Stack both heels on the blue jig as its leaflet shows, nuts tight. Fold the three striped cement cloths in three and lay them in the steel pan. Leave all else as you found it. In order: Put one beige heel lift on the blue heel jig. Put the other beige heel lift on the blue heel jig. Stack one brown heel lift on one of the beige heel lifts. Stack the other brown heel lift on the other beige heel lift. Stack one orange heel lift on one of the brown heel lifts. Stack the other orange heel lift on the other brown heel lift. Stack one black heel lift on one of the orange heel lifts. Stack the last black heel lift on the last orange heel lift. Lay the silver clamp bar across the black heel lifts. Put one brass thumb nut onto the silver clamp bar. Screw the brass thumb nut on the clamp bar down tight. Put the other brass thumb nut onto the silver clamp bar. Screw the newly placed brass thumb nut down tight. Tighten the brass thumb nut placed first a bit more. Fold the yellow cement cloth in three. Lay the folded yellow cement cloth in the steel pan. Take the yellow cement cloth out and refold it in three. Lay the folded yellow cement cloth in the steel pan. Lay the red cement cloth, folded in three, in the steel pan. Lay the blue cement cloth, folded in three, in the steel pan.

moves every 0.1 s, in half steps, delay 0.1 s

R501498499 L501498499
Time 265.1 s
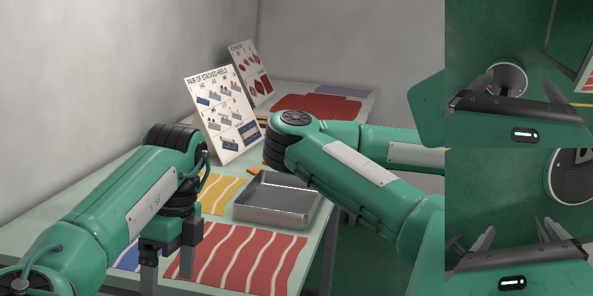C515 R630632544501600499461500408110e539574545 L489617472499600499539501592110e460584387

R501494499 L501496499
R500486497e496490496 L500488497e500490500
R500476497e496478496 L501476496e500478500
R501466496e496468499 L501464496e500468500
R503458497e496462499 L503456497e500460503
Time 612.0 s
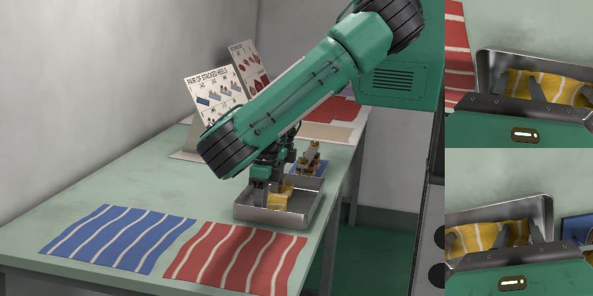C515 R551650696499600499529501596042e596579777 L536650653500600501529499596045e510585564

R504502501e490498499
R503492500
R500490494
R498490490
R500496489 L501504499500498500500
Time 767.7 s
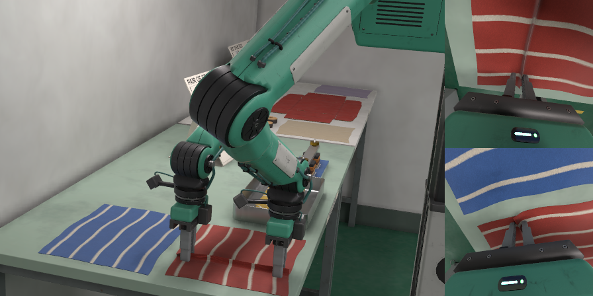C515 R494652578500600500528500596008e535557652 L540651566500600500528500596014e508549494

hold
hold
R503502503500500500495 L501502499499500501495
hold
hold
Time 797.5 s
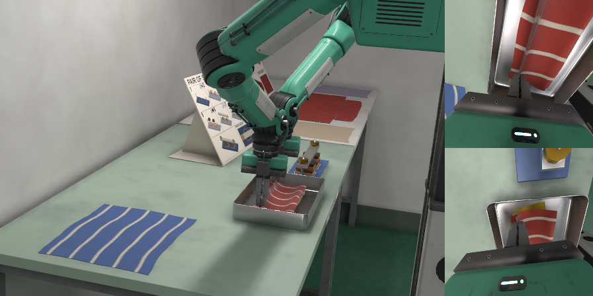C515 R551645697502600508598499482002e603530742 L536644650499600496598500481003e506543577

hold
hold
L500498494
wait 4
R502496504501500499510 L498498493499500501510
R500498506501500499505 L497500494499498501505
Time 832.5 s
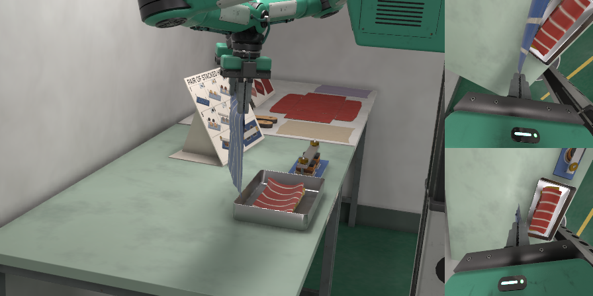C515 R520582683500599511599499512002e582516746 L521582633500600496599500512003e479513554

R560508535503520500500 L524508536500520500500
R560508535501520499500 L524508536499520501500
R560506535501520499500 L524506536500520500500
R562506534503520500500 L525506538500518500500
R562506534503518500500 L525508538500518500500
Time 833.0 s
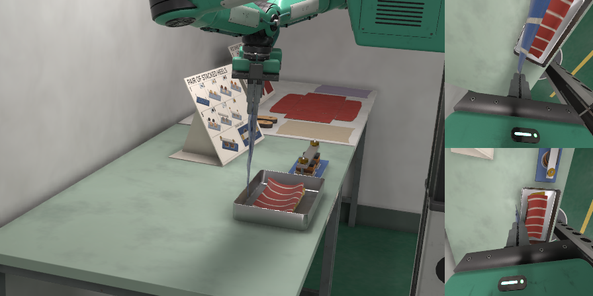C515 R534584692502599512600499495002e596510750 L526584643499600495600500495003e482513564

R559508534503518500500 L525506535500518500500
R549506527501516499500 L519504526500516500500
R534502519501512499500 L513504518501512501500
R519500509 L506502508
L500500500499502501500
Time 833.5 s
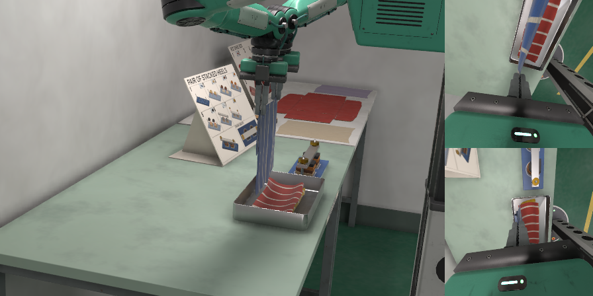C515 R546586700504599512598498481002e609500752 L531586652499600496598501482003e487514574

hold
hold
L500496494
hold
R503498497
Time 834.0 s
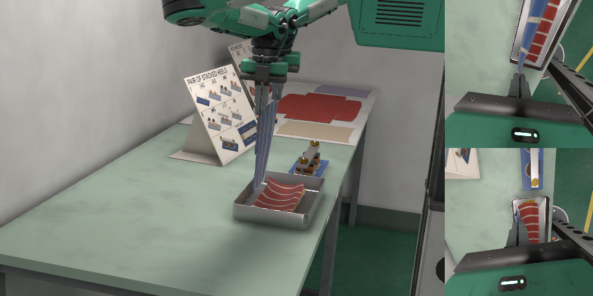C515 R546586700504599512598498481002e609500752 L531586652498600495598501481003e487514575

hold
hold
hold
hold
L500498494
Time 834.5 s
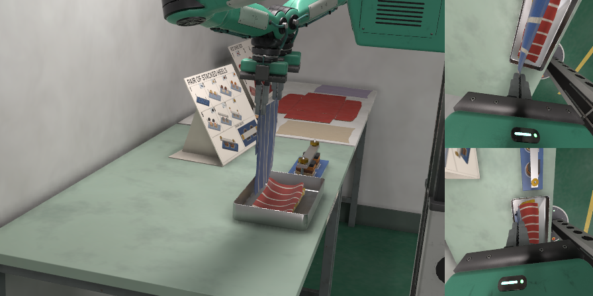C515 R547586700504599512598498481002e609500752 L531586652498600495598501481003e487514575

hold
hold
hold
hold
hold
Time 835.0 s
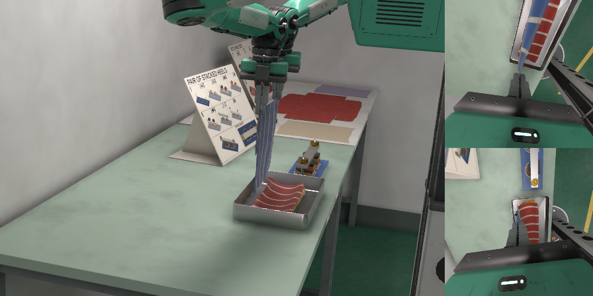C515 R547586700504599512598498481002e609500752 L531586652498600495598501481003e487514575

hold
hold
hold
hold
hold
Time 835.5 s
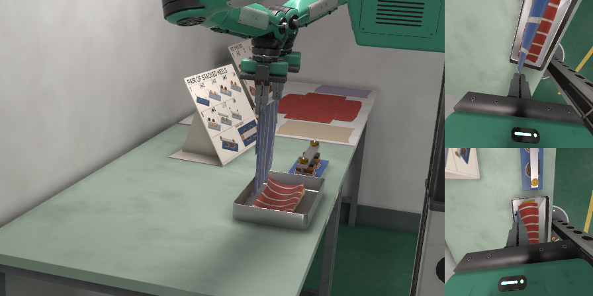C515 R547586700504599512598498481002e609500752 L531586652498600495598501481003e487514575

hold
R503504497 L500504494
R504512498 L501512493
R506518497 L503518491
R507520496 L503520491e506518497
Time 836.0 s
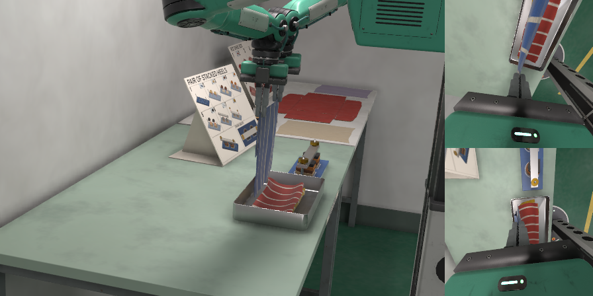C515 R547589699504599512598498481002e609501752 L532588651498600495598501481003e487515575

R507522496 L504522490
R510522495 L507526490
R517526494 L512528490
R524528492 L522528488
R527530492 L528528485
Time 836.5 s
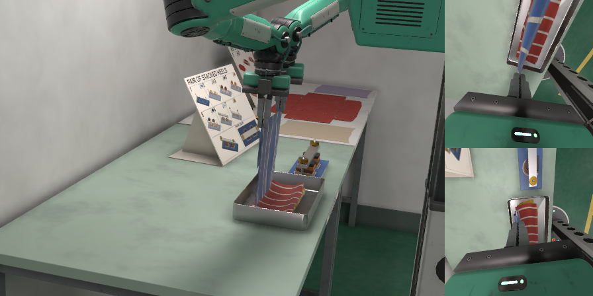C515 R551595698504599512598498481002e609503751 L535596650499600495598501481003e489520575

R531530491e499504499 L529530484
R531530491503500500500 L529530484
R531528491 L531530485
R531530491 L529530486
R531532491 L531530485
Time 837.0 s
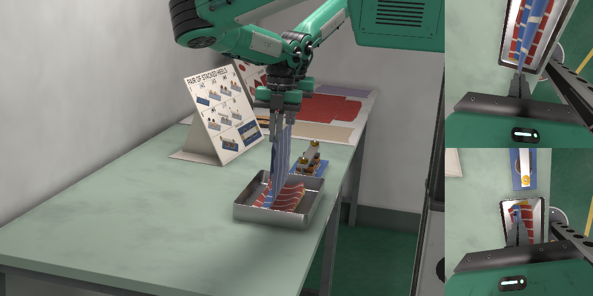C515 R558603696504599513598499481002e610505751 L543604648498600495598501481003e493525576

R531530491 L529530484
R531530491500500500500 L528530485
R531530491 L528530485
R529530492497500500500 L528528485
R529528492 L529528484e518526501
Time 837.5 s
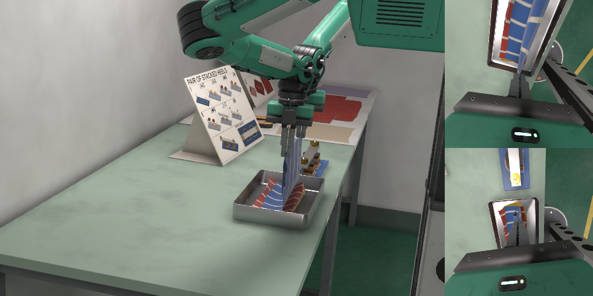C515 R566612693504599511598499481002e612507750 L550612645498600495598501481003e497530578

R531528491499500501500 L531528485
R531528491499500501500 L528528485
R529528492 L528528485
R525526494500498500500 L524524487
R521520495500498500500 L519520488
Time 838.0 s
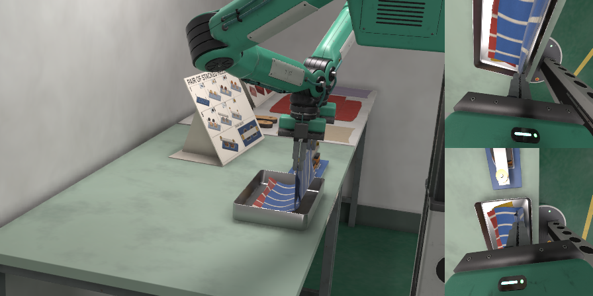C515 R573619691503600509598499481002e613509749 L558619643498600495598501481003e501536578

R513510495500500500500 L510512490
hold
R500500500
L500498494
hold
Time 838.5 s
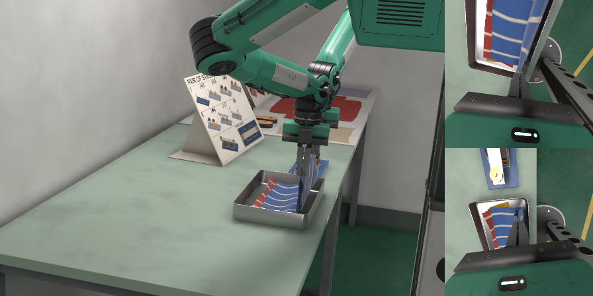C515 R575621690503600508598499481002e614510749 L559621643499600495598501481003e502537578

hold
hold
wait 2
R500502500 L498504493
R499508501 L497508494
R496512502 L497512494
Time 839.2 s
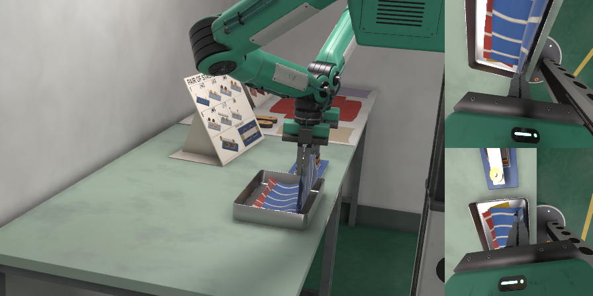C515 R575621690503600508598499481002e614510749 L559621643498600495598501481003e502537579

R494516503 L494516495
R489518503 L487520496
R483522506 L482522499
R480522506 L479522499
R478522506 L479522499
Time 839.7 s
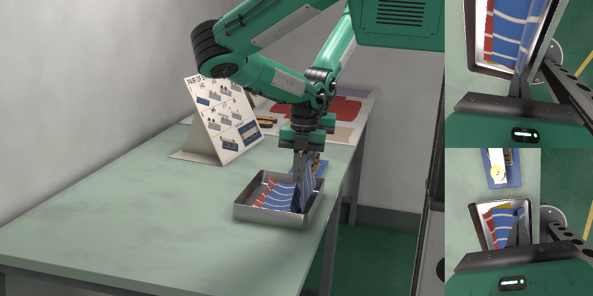C515 R572626691503600508598499481002e612514748 L556626644499600495598500481003e503539578

R476522508 L476524499
R476524508 L475524501
R476524508 L472526501
R475524509e477516495 L472526501
R472524509 L472526501
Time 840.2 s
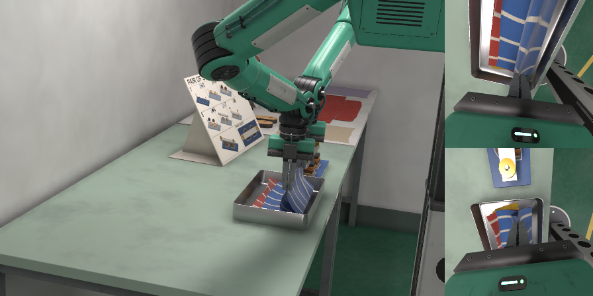C515 R566633693503600508598499481002e607519746 L550633646499600495598500481003e504540578

R472524509 L472524501e507512496
R476524508 L472524501
R478520509 L475522501
R478520506 L476520499
R478518506 L479520499
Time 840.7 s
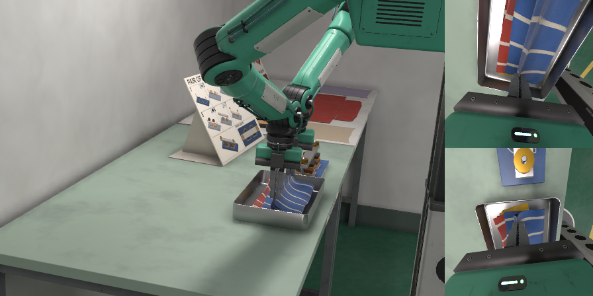C515 R560639695503600508598499482002e604523745 L544639648499600495598500481003e505542577

R482516508 L480518498
R486512506500500500500 L484512496
L491506495
R499500501
hold
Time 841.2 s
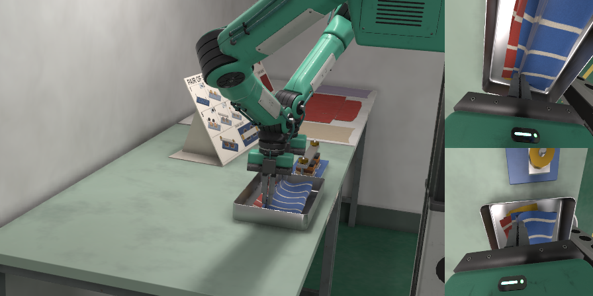C515 R555643696503600507598499481002e602526744 L540643649499600495598500481003e506543577

hold
R499500501503500500510 L494500495499500501510
R497500503503500500512 L493500496499500501512
R494500503 L491500495
R492500500 L493498499
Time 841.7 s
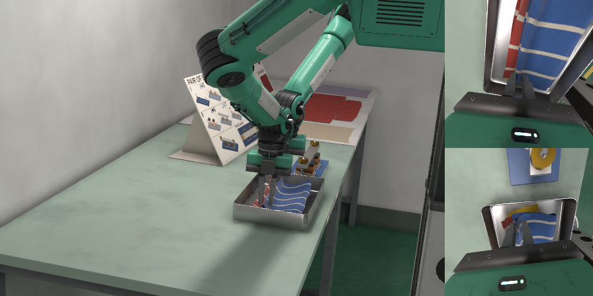C515 R555643697503600508598499481014e602526744 L539643648498600495598501481015e506543577

L494498500
R496498499 L497498500
R494498497500498500500 L496500499500498500500
R493498499500496500500 L494500500500496500500
R492500500500494500500 L492500500500494500500
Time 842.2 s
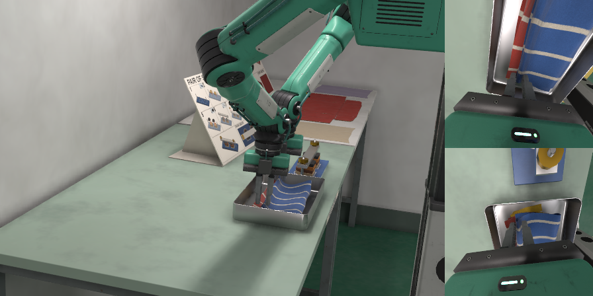C515 R553643697503600508598499482014e601526743 L537643649498600495598501482015e506543577

R490500502500494500500 L490500502501494501500
R489500500500494500500 L489502500501494501500
R490500502500494500500 L492502500500494500500
R494504500 L494504500500494500500
R497506500 L499504499
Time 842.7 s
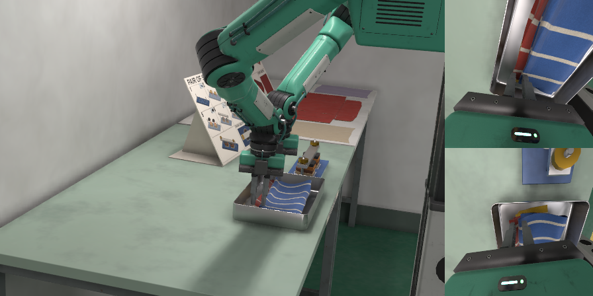C515 R550644698502600508599499488014e599527743 L534644650498600495599501488015e506543577

R501506499 L500506497
R501504499 L500506497
R501502499
hold
hold
